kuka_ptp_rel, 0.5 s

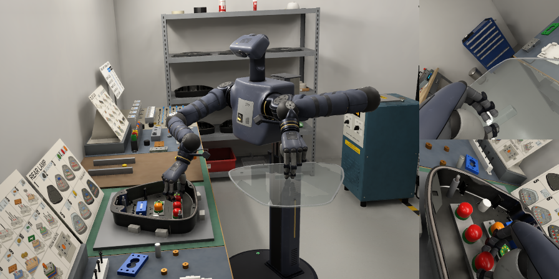R joints 75 -6 -87 74 40 -75 68, 554 176 56, 0 0 -100, 96 28 0, 24, tips 15 26 125, 24 65 126, 6 65 125, -10 41 58, -22 40 52. L joints 64 119 -59 131 57 -77 82, 332 573 233, 9 16 -98, -49 -85 -19, 7, tips 15 -35 124, 24 -57 125, 5 -57 125, -10 -43 56, -22 -42 51. Torso joints 703. Base. Camera 1133 1552 734, -45 -84 -29, -88 48 -4

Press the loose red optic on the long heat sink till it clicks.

R: PTP_REL {A1 0.41, A2 0.30, A3 0.41, A4 0.92, A5 0.29, A6 -0.79, A7 0.06}
R: GRIP(40.5)
R: SET_thumb({thumb_x 0.0, thumb_y -9.9, thumb_z 0.4})
R: SET_index({index_x 0.1, index_y 9.3, index_z -0.7})
R: SET_middle({middle_x 0.0, middle_y 10.0, middle_z 0.2})
R: SET_ring({ring_x 0.1, ring_y -1.0, ring_z 3.0})
R: SET_little({little_x -0.3, little_y 0.0, little_z 1.9})
L: PTP_REL {A1 0.02, A2 0.05, A3 -0.02, A4 0.01, A5 0.01, A6 0.04, A7 -0.01}
L: GRIP(0.0)
